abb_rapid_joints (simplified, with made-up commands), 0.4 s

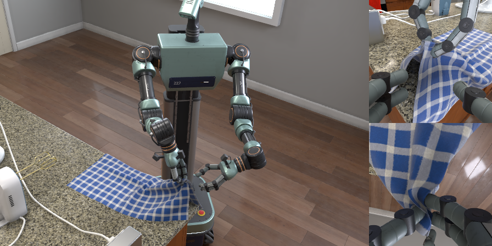R joints 51 -4 72 18 -111 -146, 662 -131 1039, 17 33 -93, -92 39 -3, 0, tips 0 -14 145, 12 1 146, -12 5 147. L joints 51 -8 47 62 -85 10, 665 -52 1029, 5 -92 -38, -100 -5 0, 50, tips 0 34 145, 12 -33 147, -12 -33 147. Torso joints 739. Camera 1742 -362 2061, -81 17 -56, 17 98 6
T_ROB_R: MoveAbsJ [51.1,-3.7,72.0,17.9,-110.9,-146.4], v10, fine, tool0;
T_ROB_R: g_MoveTo 0.0;
T_ROB_R: Set_thumb [0.0,-13.8,145.2];
T_ROB_R: Set_index [11.5,0.7,146.5];
T_ROB_R: Set_middle [-11.5,5.5,146.9];
T_ROB_L: MoveAbsJ [50.6,-7.5,46.5,62.0,-85.2,9.8], v10, fine, tool0;
T_ROB_L: g_MoveTo 50.0;
T_ROB_L: Set_thumb [0.0,34.1,145.4];
T_ROB_L: Set_index [11.5,-33.0,147.1];
T_ROB_L: Set_middle [-11.5,-32.9,146.8];
Set_torso [739.1];

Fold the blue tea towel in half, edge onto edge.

T_ROB_R: Set_thumb [0.0,-3.0,140.5];
T_ROB_R: Set_index [11.5,-7.4,142.4];
T_ROB_R: Set_middle [-11.5,-4.1,143.3];
T_ROB_L: MoveAbsJ [50.5,-9.8,46.1,59.2,-81.4,11.4], v60, fine, tool0;
T_ROB_L: g_MoveTo 61.6;
T_ROB_L: Set_thumb [0.0,40.0,145.4];
T_ROB_L: Set_index [11.5,-39.0,147.1];
T_ROB_L: Set_middle [-11.5,-38.8,146.8];
